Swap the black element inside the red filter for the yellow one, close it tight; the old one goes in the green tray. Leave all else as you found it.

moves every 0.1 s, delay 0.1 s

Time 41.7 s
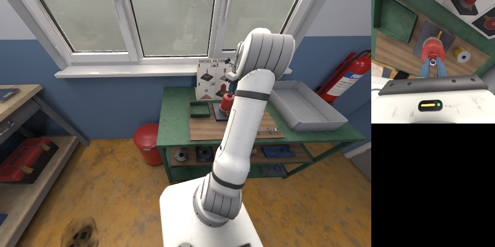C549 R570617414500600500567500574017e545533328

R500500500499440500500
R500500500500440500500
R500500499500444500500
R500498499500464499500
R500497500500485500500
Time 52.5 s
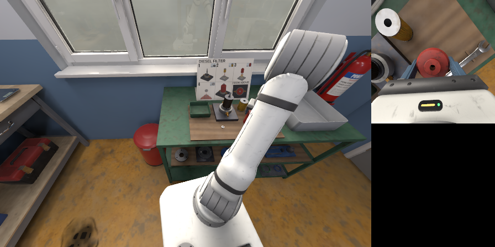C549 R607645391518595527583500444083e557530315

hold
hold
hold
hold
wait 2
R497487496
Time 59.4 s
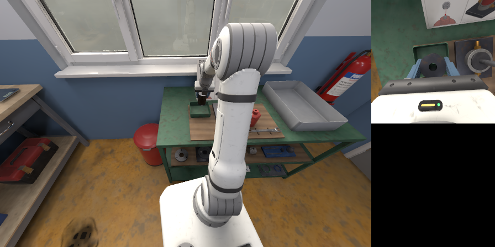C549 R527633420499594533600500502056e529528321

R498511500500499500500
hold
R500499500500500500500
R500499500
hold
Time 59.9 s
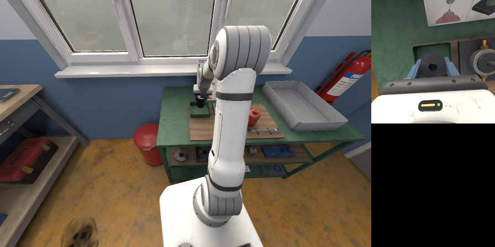C549 R526636420499594533600500502056e528529323

R500506500
R500517500
R500524500
R500523500
R500517500
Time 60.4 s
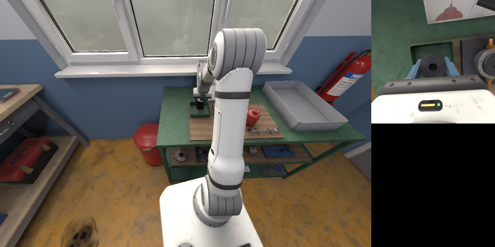C549 R526644420499594533600500502056e528531327

R500513500
R500510499500500500526
hold
hold
hold
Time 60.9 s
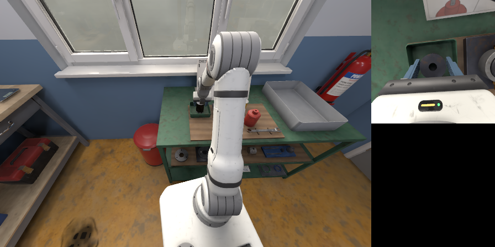C549 R526649420499594533600500502076e528533329

R500500500
hold
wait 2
R501487496
R502472491
R506457485501501500500
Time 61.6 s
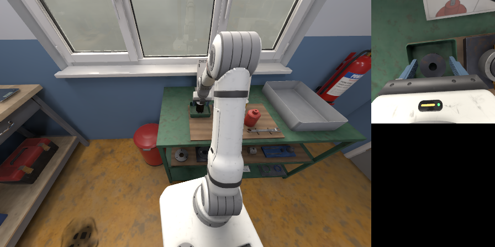C549 R526646419499594533600500502082e529530325

R510450483500502500500
R516447483500503500500
R521448483500505500503
R528451484500506500500
R533454486500507500500
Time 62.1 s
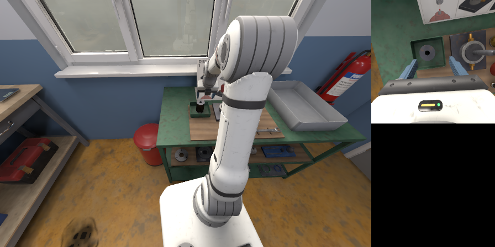C549 R533621411501594534600500497085e531522306

R540458489500509500500
R545464490500510499500
R550471493500511499500
R554478496500512500500
R557488500500512500500
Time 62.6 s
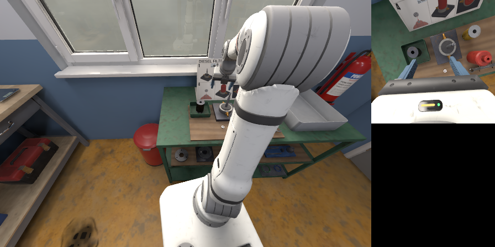C549 R555602406507594534598500481085e535520299

R559497503500512500500
R557508506500511499500
R554518509500510499500
R549529513500508499500
R543537516500507499500
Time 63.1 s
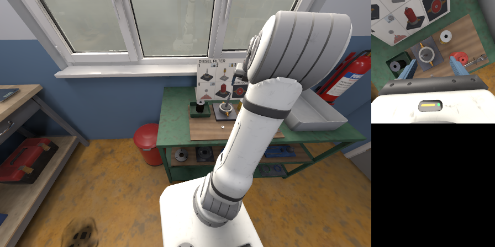C549 R584604409513594532593500462085e544524309

R535543517500505499500
R527545516500503499500
R520543515501502500500
R513537513
R507529510
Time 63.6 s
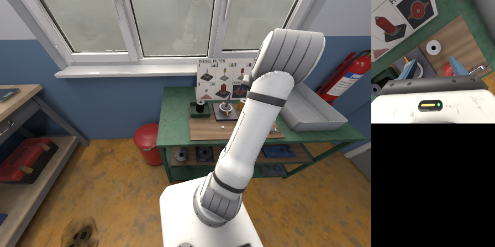C549 R599626416515594531590500456085e553532323

R504520507500500499500
R502511504
hold
hold
hold
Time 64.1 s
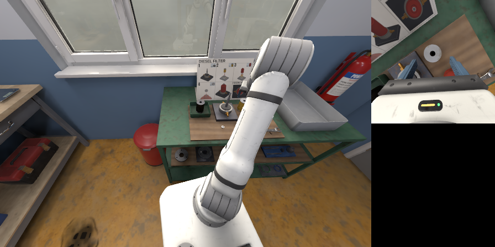C549 R600633419516594531590500456085e555535326

hold
R502512505
R505525509500500500496
R506534512
R506532512500500500491
R504526509
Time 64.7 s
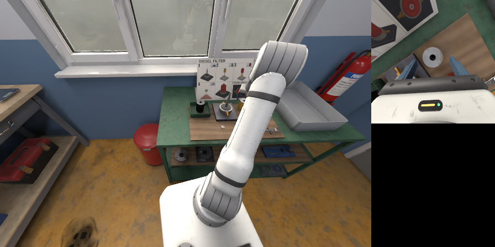C549 R602643422516594531590500456077e558541333

R503520507
R502511504
hold
hold
R500499500501500500476
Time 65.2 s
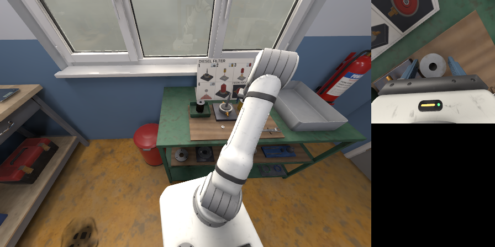C549 R603650425516594531590500456076e560544336

hold
R500500500500500500500
hold
hold
hold
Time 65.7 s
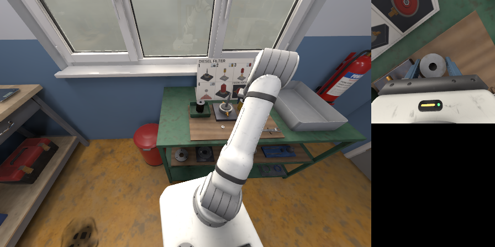C549 R603650425516594531590500456056e560544336

hold
hold
R500487499500500500496
R499472499
R498457499
R496450499
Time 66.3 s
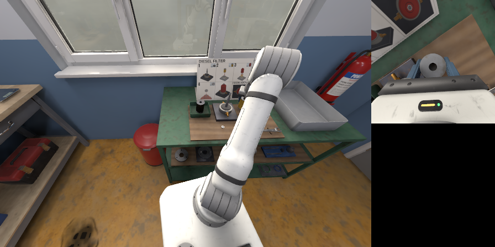C549 R603640425516594531590500456056e558540333

R493446498500499500500
R490445497
R485447495500498500500
R481449495500497500500
R474453492500496500500
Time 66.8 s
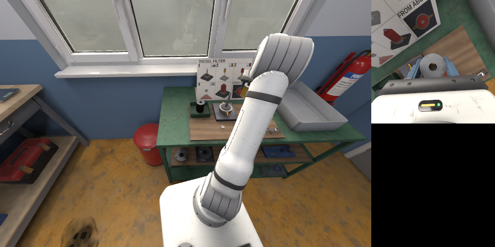C549 R597614423515594532591500458056e551532323

R468457491500495500500
R461467489500494500500
R458477488499494501500
R459490488499494501500
R465499490500494500500
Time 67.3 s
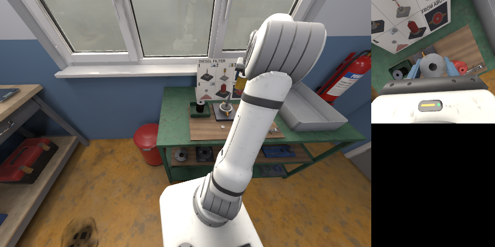C549 R578599418512594533595500467056e542525312

R475507493500495500500
R484509496
R492507499
hold
hold
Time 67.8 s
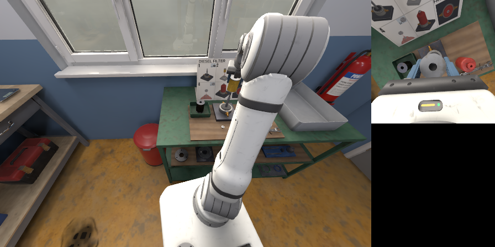C549 R570602416510594533596500472056e539524309

hold
hold
R500511499
R500523499
R501532500
R501533501
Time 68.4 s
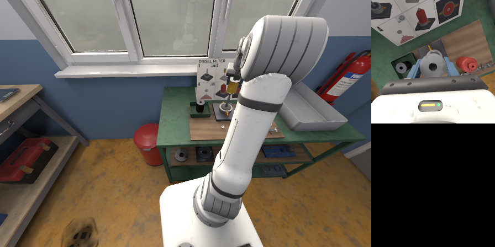C549 R570608416510594533596500472056e540524311

R500533500
R500533500
R500533500
R500532500
R500527500
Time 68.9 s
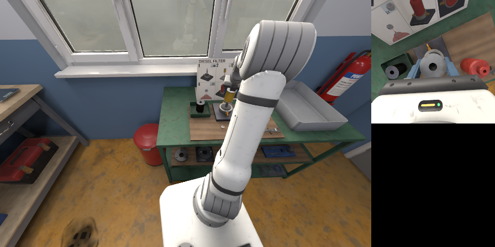C549 R570625416510594533596500472056e542527317

R500521500
R500515500
R500512500500499500527
R500507499
hold
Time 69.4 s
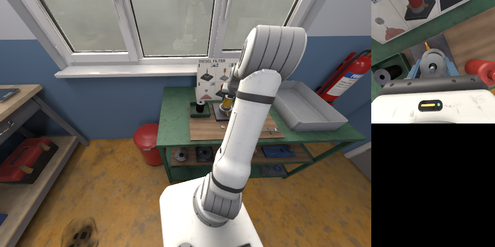C549 R570634416510594533596500472057e543529321

hold
hold
hold
hold
hold
R499487495
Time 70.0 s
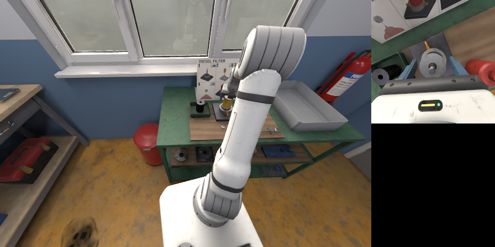C549 R570634416510594533596500472083e543529321

R499474489500501500509
R502460481500502500500
R507456475499503500518
R517460468499505501500
R527471464499508501515
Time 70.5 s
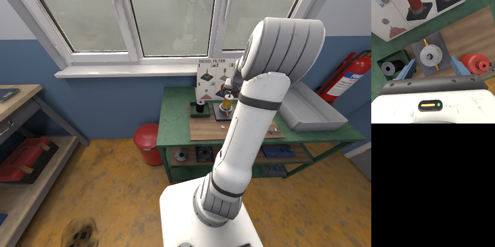C549 R572619408511594533595500469099e540523306

R538488464499511500500
R544503467499512500500
R545516471499511500500
R543523475499511500500
R537526481499509500500
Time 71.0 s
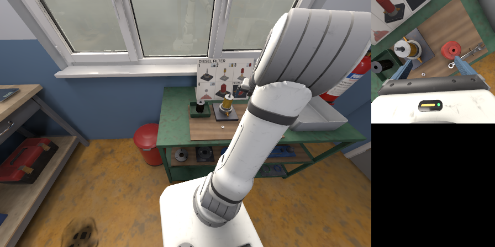C549 R592617391515594529588500453110e544521300

R530524487500507500500
R521521492500505500500
R514516496
R507510499499501499500
hold
